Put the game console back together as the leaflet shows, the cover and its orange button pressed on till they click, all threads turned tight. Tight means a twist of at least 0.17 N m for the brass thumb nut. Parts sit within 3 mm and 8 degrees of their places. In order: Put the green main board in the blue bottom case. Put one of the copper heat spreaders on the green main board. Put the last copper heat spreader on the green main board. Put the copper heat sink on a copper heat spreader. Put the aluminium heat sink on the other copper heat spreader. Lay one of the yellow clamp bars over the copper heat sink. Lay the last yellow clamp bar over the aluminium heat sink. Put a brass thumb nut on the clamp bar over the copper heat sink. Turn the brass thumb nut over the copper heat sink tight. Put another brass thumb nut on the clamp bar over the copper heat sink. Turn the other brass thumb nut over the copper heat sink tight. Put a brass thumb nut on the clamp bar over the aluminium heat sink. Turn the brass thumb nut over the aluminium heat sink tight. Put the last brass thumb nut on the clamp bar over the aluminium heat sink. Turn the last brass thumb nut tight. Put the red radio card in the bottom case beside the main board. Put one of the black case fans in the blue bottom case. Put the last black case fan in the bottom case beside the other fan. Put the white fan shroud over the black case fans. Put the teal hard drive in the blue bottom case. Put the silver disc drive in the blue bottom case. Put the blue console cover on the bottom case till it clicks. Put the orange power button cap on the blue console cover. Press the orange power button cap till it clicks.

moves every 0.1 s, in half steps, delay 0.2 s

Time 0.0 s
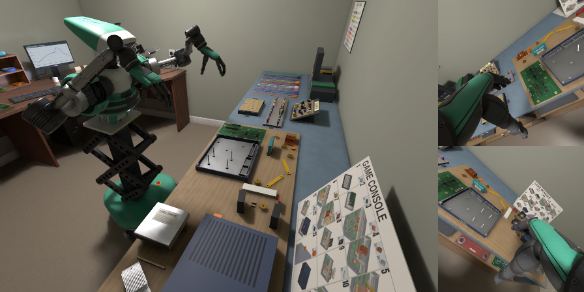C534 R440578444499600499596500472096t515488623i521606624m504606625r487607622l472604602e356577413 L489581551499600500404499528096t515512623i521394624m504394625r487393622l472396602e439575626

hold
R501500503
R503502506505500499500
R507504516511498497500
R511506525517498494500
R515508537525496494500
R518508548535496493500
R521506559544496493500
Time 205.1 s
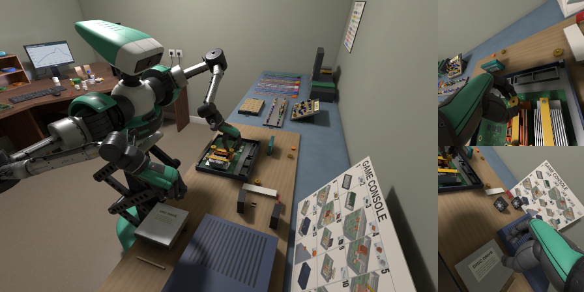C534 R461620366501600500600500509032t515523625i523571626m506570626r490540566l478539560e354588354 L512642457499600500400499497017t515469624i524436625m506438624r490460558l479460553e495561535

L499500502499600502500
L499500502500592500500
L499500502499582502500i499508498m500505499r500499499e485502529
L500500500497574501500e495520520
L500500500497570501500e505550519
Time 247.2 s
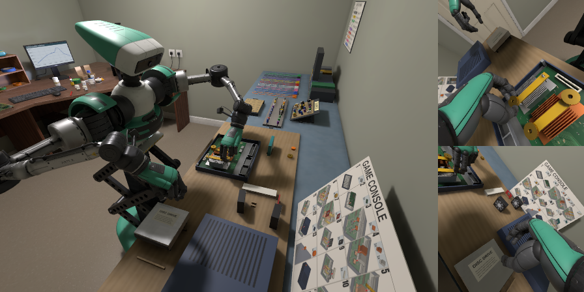C534 R461620366500600500600500509032t515523625i523571626m506570626r490540566l478539560e354588354 L507642442500600501559499580017t514467623i524435625m506436624r490457556l478458551e499582537

L500500500501614503500e497506387
L500500500502614501500t502491498i499507498m500507498
L499498502502596501500t502495499i499504499m500504499
L499500502502556501500t500499500i500501500m500501500
L501500503501504498500t499500500i500499500m500498500e499494497
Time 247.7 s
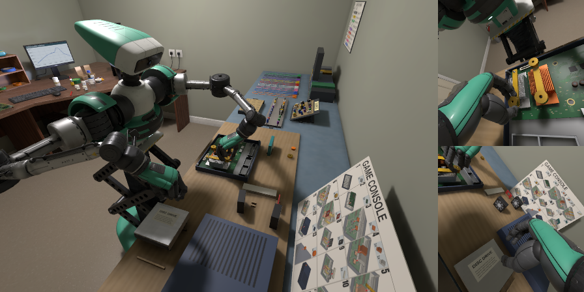C534 R461621366500600500600500509032t515523625i523571626m506570626r490540566l478539560e354588354 L507642441499600500600501501017t513468623i524436625m506437624r490457556l478458551e500585510

L501502503501446498500t499500499i500498500m500497500e509494545
L501502503501404498500t500501500i500497500m500497500
L501500503500386500500t501502500i500497500m500497500e511500607
L499496502498384499500t501503500i500497500m500497500
L497496501498384499500e495486615
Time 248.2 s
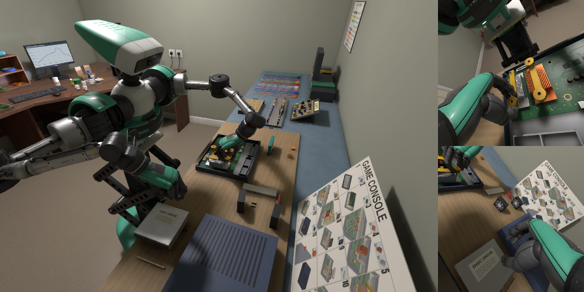C534 R461621366500600500600500509032t515523625i523571626m506570626r490540566l478539560e354588354 L507642441499600501600501491021t512470624i524435625m506434625r490457556l478458551e500585512

L497496501497384501500
L497496501496384500500t500502500i500499500r500501502l500501501e481466595
L498496499496390500500t501502500r500503503l500500503
L497496498496406500500r500502506l501502505e479436543
L497496498497418501500
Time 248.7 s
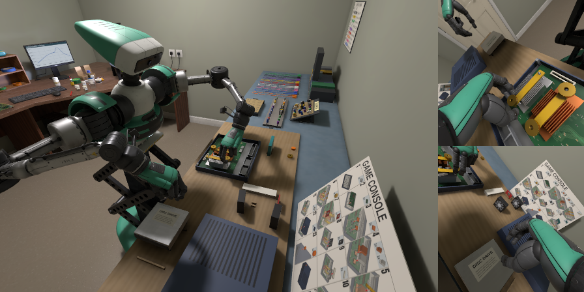C534 R461621366500600500600500509032t515523625i523571626m506570626r490540566l478539560e354588354 L507643442500600503551498586028t513474624i524431625m506431625r490458556l478458551e499581539

L496496500497426501500l500500502
L496498500497430501500t501501500r500499503l500500502e487450499
L496498500498432499500t501501501m500499501r500500502e497486498
L497498498500430500500r500500502e505508491
L499498497500420500500i500499500r500500502l500500501
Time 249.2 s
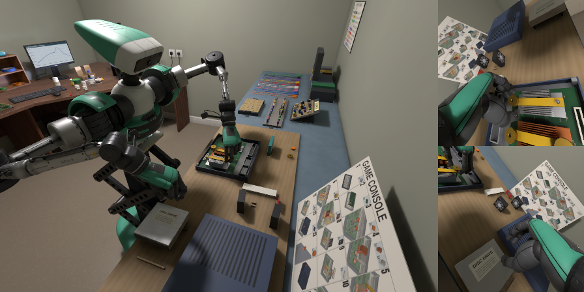C534 R461621366500600500600500509032t515523625i523571626m506570626r490540566l478539560e354588354 L507642442499600501479499598030t514475624i524431625m506431625r490460563l478460557e494565544

L499498497501408498500l500500501
L499498497501398498500e515494432
L499498497499390497500e513490408
L499500497501386498500l501501501
L499500497503386499500e504498391
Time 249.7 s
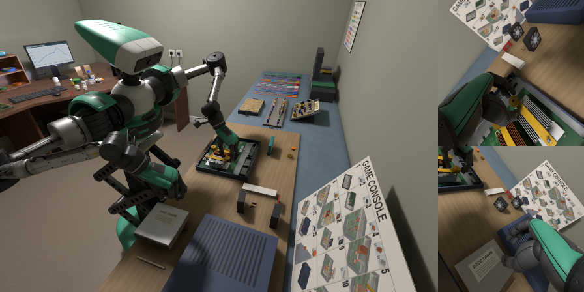C534 R461620366500600500600500509032t515523625i523571626m506570626r490540566l478539560e354588354 L506642442498600501417498556031t515476625i524430625m506430626r490460566l478460559e496566536

L498500499502386501500
L498498499503386499500t500499500m500501500e494516404
L497502501503386499500t500493500i500505500m500507500
L498502499502386501500t500489500i500511500m500512500e490532422
L498500499502414501500t500495500i500511500m500506500e489516447
